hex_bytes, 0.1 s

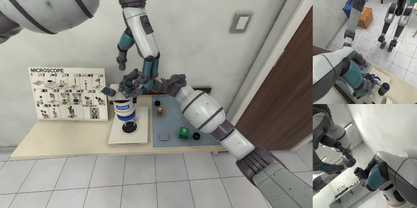R -116 305 399, -59 5 -80, -72 -47 50, 2, tips 23 42 152, 24 73 154, 9 56 79. L -79 212 375, -43 89 17, -77 -46 44, 46, tips 21 -25 154, 33 -92 155, 9 -91 154. Base. Head -3 43. Camera 1353, 0 68 73, 100 0 0

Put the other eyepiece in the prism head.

800800800800800800FFF8008008008008008008008008007F57F78757F77F58149C0800800800800800800800800800800800800800800
